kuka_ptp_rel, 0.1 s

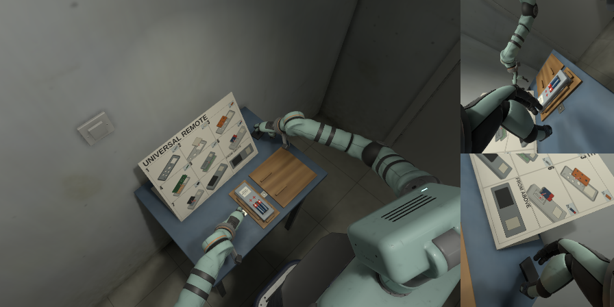R joints 37 40 -27 81 53 -61 17, 607 -283 56, 15 -16 -98, 91 40 8, 45, tips 13 11 104, 17 68 105, 3 70 105. L joints 44 53 -60 117 61 -43 3, 422 63 89, 30 -14 -94, -21 95 -21, 30, tips 12 -18 104, 18 -61 106, 4 -60 105. Torso joints 271. Base. Camera 165 281 1126, 39 -32 -86, -68 -73 -3

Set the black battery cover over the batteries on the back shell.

R: PTP_REL {A1 2.76, A2 -2.22, A3 -0.09, A4 -4.93, A5 -3.04, A6 -1.23, A7 3.31}
R: GRIP(51.5)
L: PTP_REL {A1 -1.04, A2 1.84, A3 0.82, A4 0.42, A5 -0.06, A6 0.74, A7 0.56}
